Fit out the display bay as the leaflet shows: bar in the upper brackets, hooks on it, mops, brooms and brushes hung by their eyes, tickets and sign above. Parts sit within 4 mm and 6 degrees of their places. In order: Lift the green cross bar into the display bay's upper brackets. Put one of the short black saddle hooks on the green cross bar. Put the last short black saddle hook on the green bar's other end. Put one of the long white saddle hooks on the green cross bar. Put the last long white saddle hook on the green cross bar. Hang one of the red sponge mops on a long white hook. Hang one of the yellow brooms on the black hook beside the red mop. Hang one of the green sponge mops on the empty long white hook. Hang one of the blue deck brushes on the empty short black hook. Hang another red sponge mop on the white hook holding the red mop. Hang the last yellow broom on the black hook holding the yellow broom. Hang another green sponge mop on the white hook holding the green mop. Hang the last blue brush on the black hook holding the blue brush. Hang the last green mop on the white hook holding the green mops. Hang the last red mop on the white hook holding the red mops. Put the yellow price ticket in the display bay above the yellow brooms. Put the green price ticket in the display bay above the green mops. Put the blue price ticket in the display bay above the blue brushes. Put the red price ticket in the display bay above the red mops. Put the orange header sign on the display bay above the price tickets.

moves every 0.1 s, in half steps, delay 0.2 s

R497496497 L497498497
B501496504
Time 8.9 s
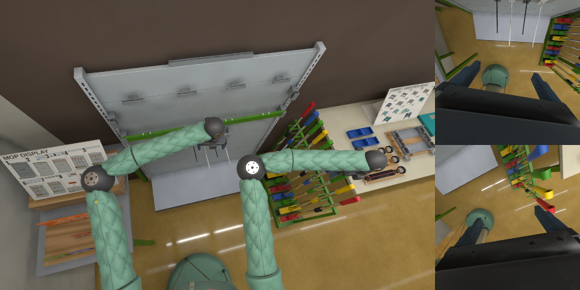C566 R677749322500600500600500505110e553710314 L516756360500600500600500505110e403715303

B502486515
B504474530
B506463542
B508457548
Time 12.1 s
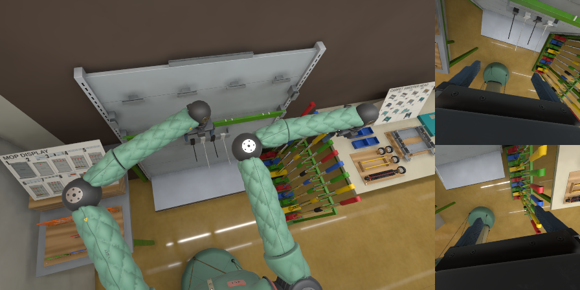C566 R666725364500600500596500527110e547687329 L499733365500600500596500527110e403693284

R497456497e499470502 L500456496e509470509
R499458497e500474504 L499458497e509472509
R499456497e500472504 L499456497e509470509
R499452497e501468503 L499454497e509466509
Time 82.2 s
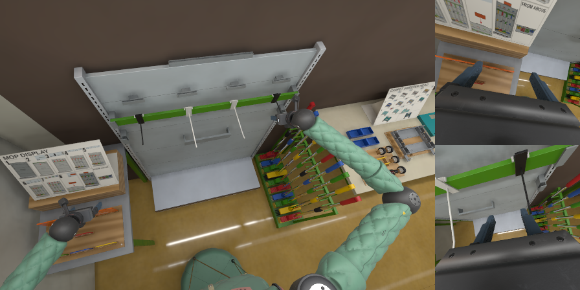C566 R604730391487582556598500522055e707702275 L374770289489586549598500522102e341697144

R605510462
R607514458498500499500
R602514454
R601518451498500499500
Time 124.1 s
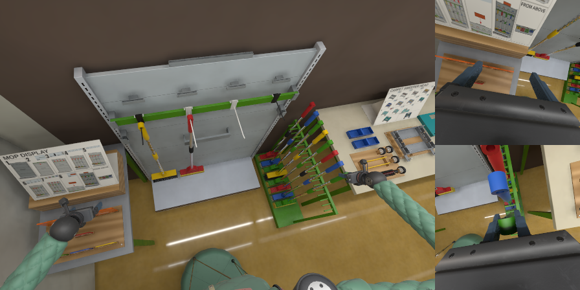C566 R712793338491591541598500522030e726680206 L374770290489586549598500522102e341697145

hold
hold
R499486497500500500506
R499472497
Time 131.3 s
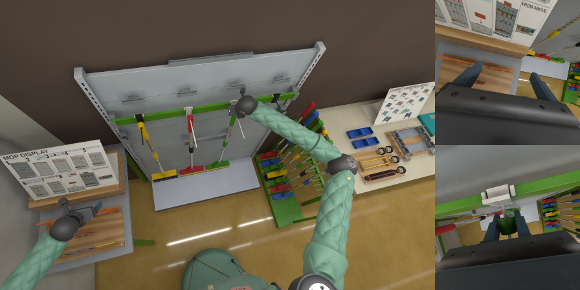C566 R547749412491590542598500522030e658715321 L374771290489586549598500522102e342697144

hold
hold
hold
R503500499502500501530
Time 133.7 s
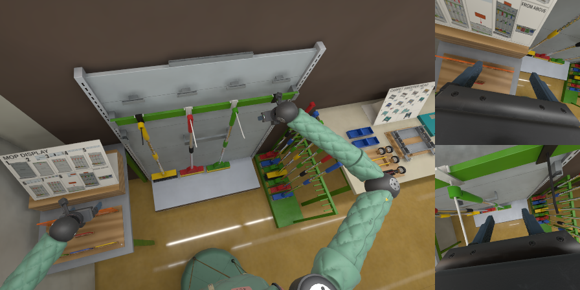C566 R590734393490590543598500522060e695706291 L374770289489586549598500522102e342697144

R613498468
R613498468
R610502466
R611506467
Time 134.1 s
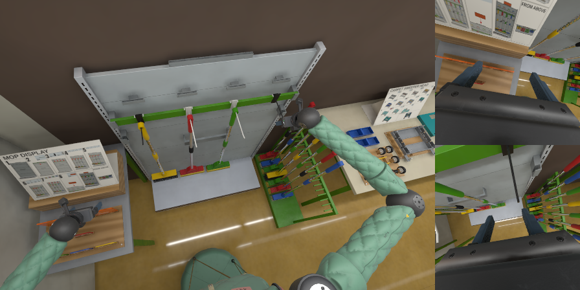C566 R613735387490590542598500522060e708701272 L374770289489586549598500522102e341697144

R607510467
R605514466
R606520464
R603526461
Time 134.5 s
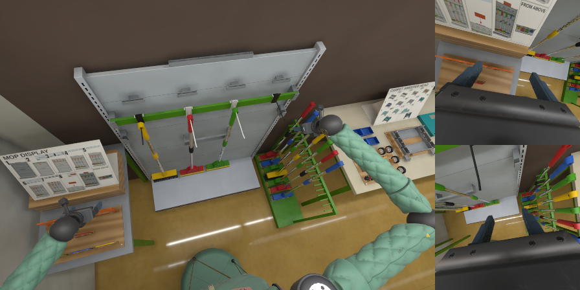C566 R635737380490590542597500522060e718696253 L374770289489586549598500522102e341697145

R601530460
R601534460498500499500
R599538461
R597544460
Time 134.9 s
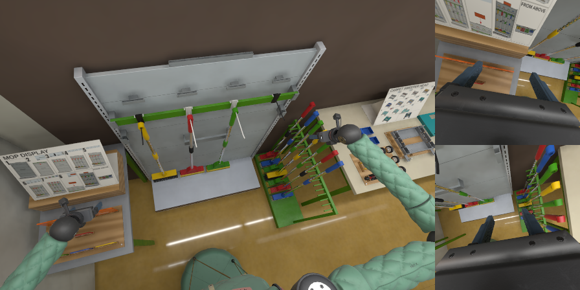C566 R654742373490590542598500522060e722691239 L374770290489586549598500522102e341697145

R595548459e509482445
R589554459e509486447
R589556459
R587558458
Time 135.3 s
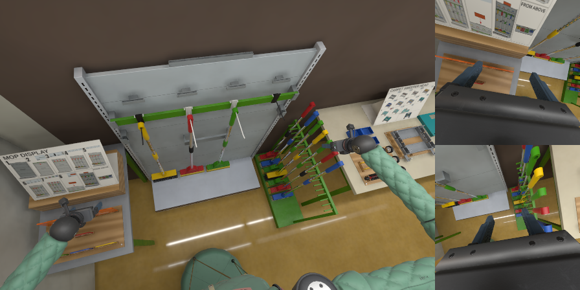C566 R674751364490590541597500522060e725685224 L374770289489586549598500522102e341697145

R584556459
R585558457
R582556458
R574550463e501502483
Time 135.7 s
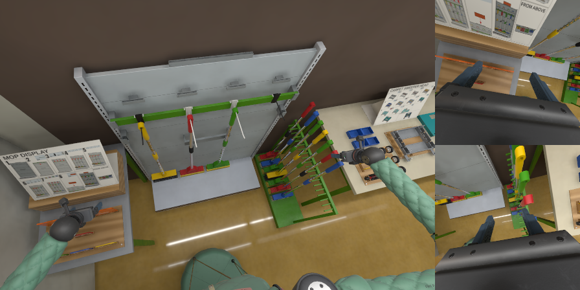C566 R693764356490590542597500522060e725681214 L374770289489586549598500522102e341697145

R552536473
R534522482
R518510488
R505500494
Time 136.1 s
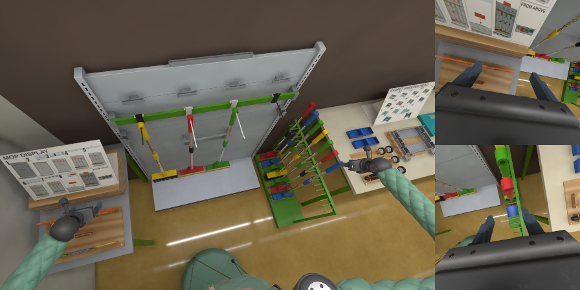C566 R708775349490590542597500522060e726680209 L374770289489586549598500522102e341697145

hold
hold
R499496497
hold
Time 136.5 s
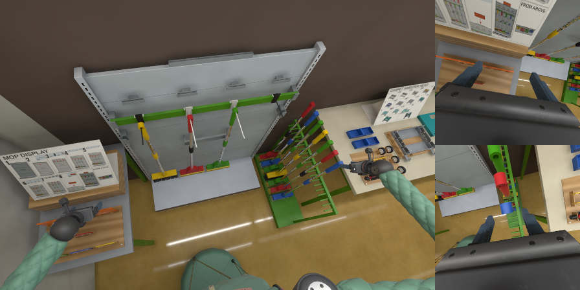C566 R710777348490590542597500522060e726680208 L374770290489586549598500522102e341697145

hold
hold
hold
R496494498
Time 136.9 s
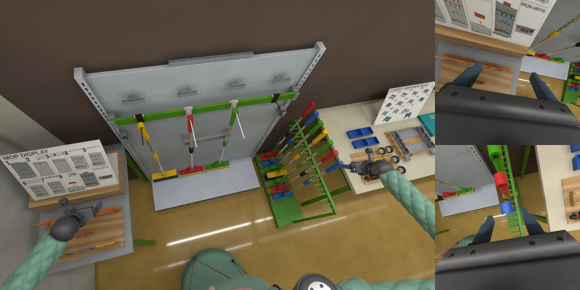C566 R710777347490590542598500522060e726680208 L374770290489586549598500522102e341697145

R493494497
hold
hold
hold
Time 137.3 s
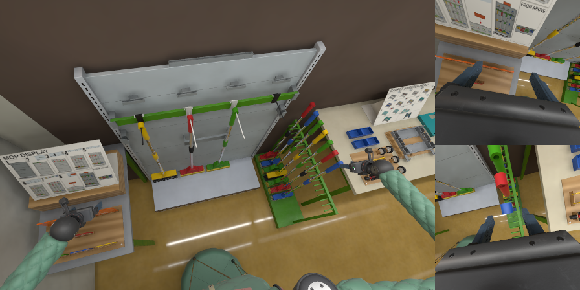C566 R710777348490590541597500522060e726680208 L374770290489586549598500522102e341697145

hold
hold
hold
R497508503
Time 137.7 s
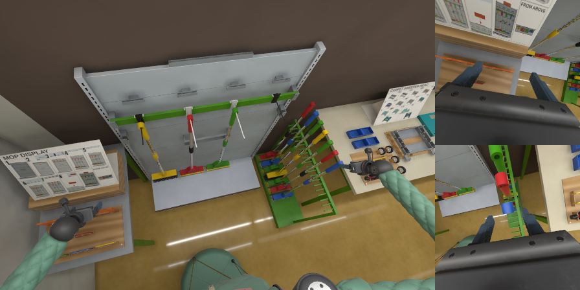C566 R709777347491590542598500522060e726680208 L374770290489586549598500522102e341697145

R495524511
R492548523
R493562530
R492558527498500499500
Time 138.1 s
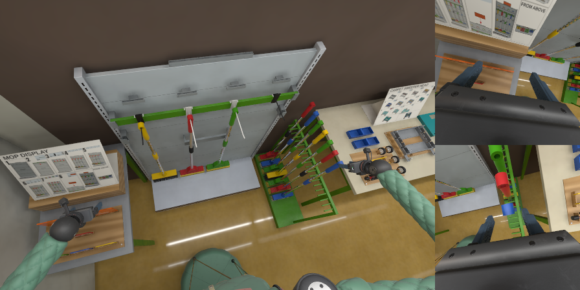C566 R709780349490590542597500522060e726681213 L374770289489586549598500522102e341697145

R496540518
R497520507
R498506499
R497498497
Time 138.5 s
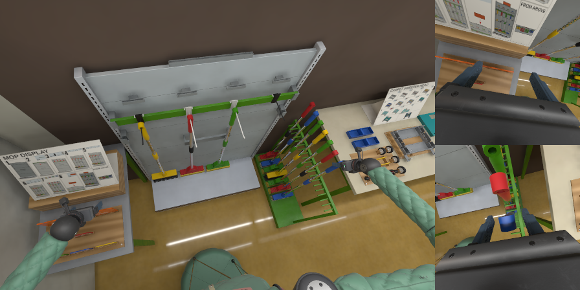C566 R708791355491591541597500522060e725684220 L374770290489586549598500522102e341697145

hold
hold
R500498500500500500460
R501498498500500500460
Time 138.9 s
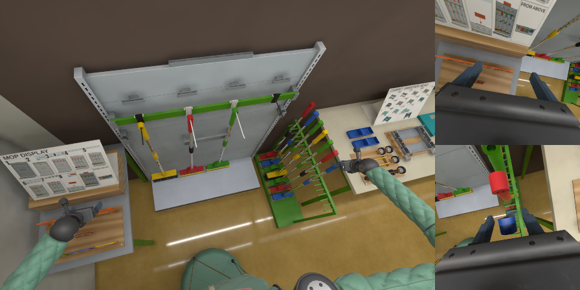C566 R708792355491591541598500522060e725685221 L374770289489586549598500522102e341697145

R499496497500500500460
R498494495502500501460
R497494497502500501468
R499494497
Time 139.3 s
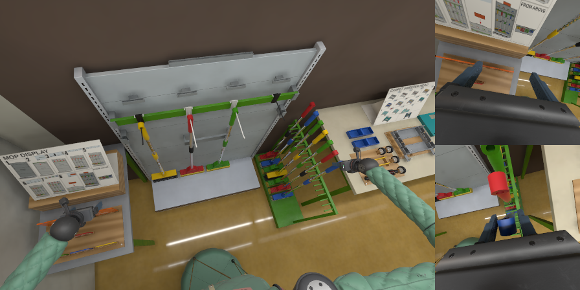C566 R708793355491591541598500522030e725685221 L374770290489586549598500522102e341697145

hold
hold
hold
hold
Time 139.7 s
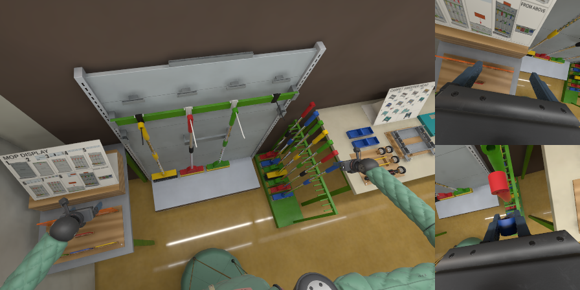C566 R708793355491591541598500522030e725685221 L374770290489586549598500522102e341697145

hold
hold
R500494496
hold
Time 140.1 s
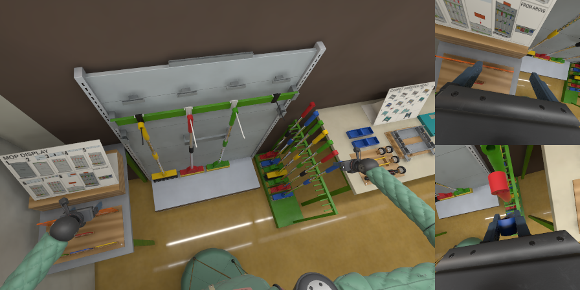C566 R708793355491591541598500522030e725685221 L374770290489586549598500522102e341697145

hold
hold
R499484497500500500506
R497470497
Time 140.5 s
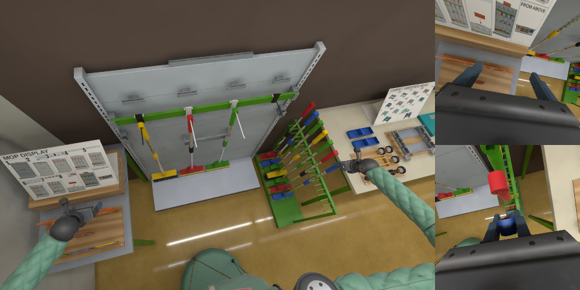C566 R708793355490591541598500522030e725685221 L374770290489586549598500522102e341697145

R493454497
R485444493
R469446491
R452454485e501500487
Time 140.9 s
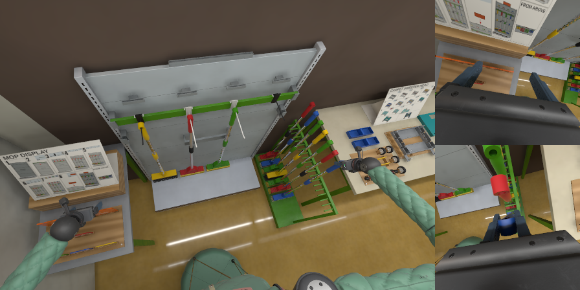C566 R707787355490591540598500522030e725683218 L374770290489586549598500522102e341697145

R428460481e501504494
R411462478
R403452481
R404440485
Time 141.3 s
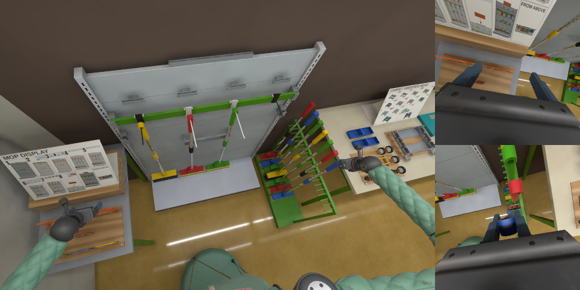C566 R696779352491591541598500522030e725682215 L374770289489586549598500522102e341697145

R408432489
R409430497
R409432512e498524539
R409440527
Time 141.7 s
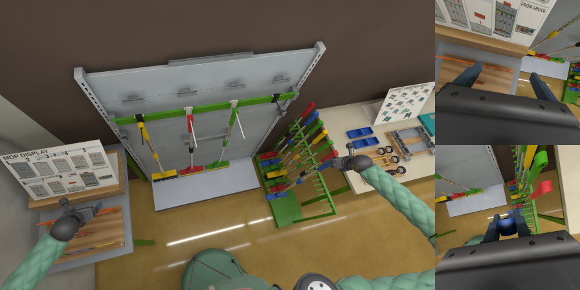C566 R678769350491591541598500522030e725681215 L374770290489586549598500522102e341697145

R408450544
R409460556
R411464567
R414468569
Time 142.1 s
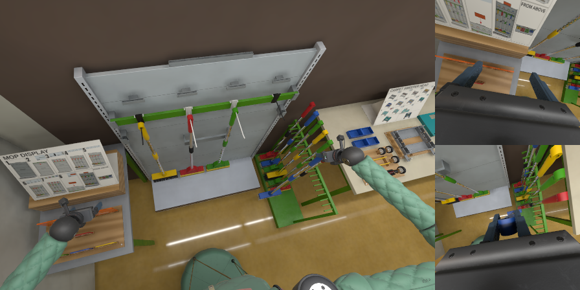C566 R657756358491591540598500522030e724687230 L374770289489586549598500522102e341696145

R414472569
R413472566
R411474565
R414478564
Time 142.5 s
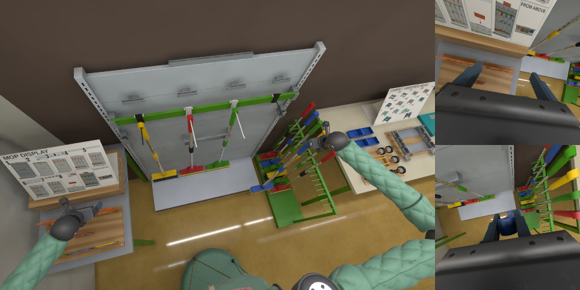C566 R640751373491591541598500522030e718695251 L374770290489586549598500522102e341696145

R421484559
R430486549
R442490536
R455492522
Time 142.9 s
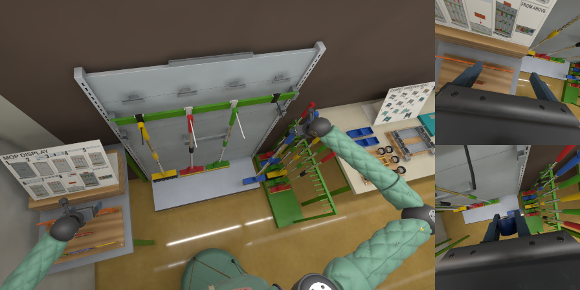C566 R625748386491591541598500522030e711700266 L374770290489586549598500522102e341696145

R472492509
R484492502
R493494497
hold
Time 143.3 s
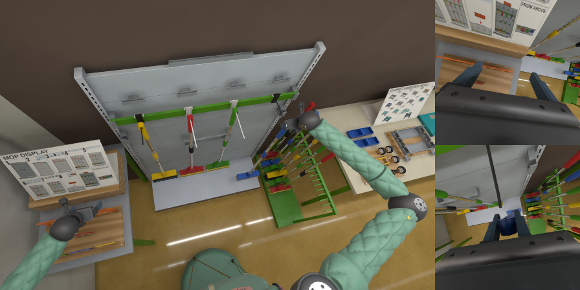C566 R614747392490591541598500522030e706704276 L374770290489586549598500522102e341696145

hold
hold
hold
hold
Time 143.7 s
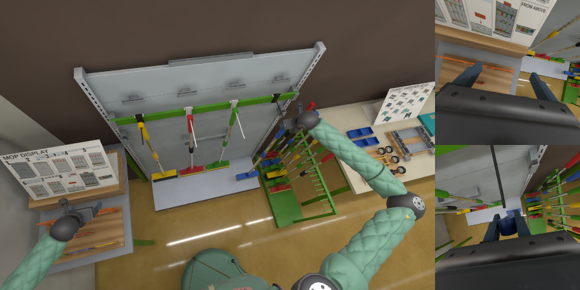C566 R613748392490591541598500522030e705704277 L374770289489586549598500522102e341696145

R503496497
hold
hold
R501496498
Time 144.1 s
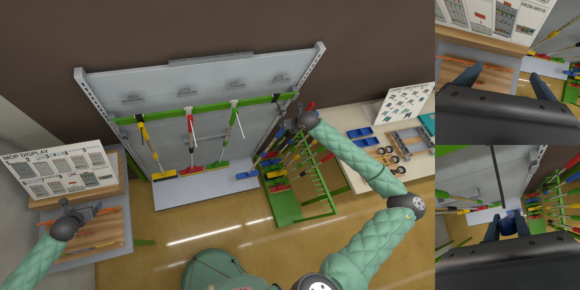C566 R614748392491591541598500522030e705704277 L374770289489586549598500522102e341696145

hold
hold
R498494504501500498500
R497496512
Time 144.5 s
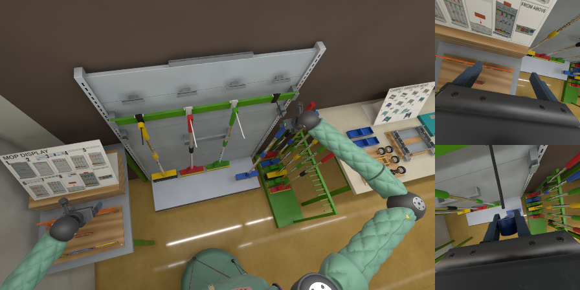C566 R614748392490591541598501522030e705704277 L374770290489586549598500522102e341696145

R495496522
R491498529501500503500
R490498533
R492498533
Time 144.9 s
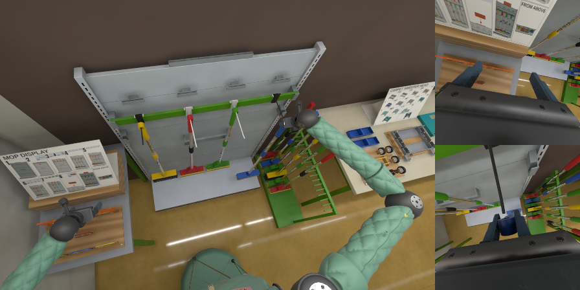C566 R613748396491591541598500522030e703705280 L374770289489586549598500522102e341696145

R490496537503500499500
R488498545
R486498560
R481498571e445514563
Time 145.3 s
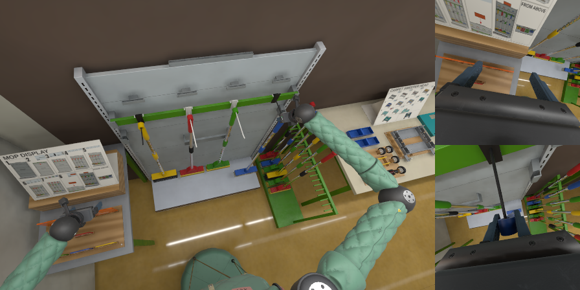C566 R611749404490590542597500522030e698707286 L374770290489586549598500522102e341696145

R481496572e443508564
R483494567e446508557
R487494549
R493498530
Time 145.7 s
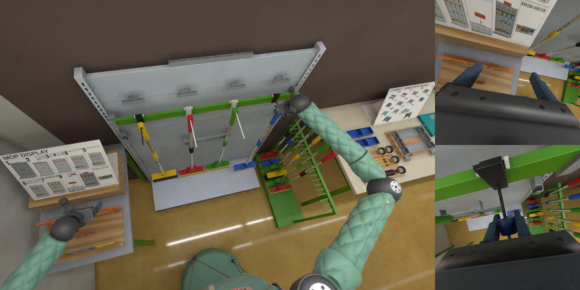C566 R608750420490591541597500522030e689709297 L374771290489586549598500522102e342697144

R499498513
R502498501
R502498496
hold
